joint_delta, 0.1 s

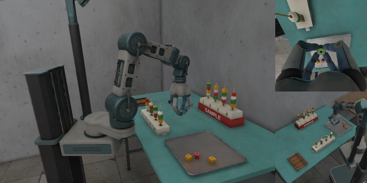R joints 32 -69 9 110 1 61 70, 478 115 168, 0 0 -100, 83 -55 1, 24, tips 0 -21 156, 21 0 157, 0 21 157, -21 0 157. Torso joints 573. Base. Camera 354 -828 574, -10 95 -29, 99 9 -6

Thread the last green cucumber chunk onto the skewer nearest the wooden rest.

R449477474492495535578485t500504498i493500497m500493497r506500497 B500500500
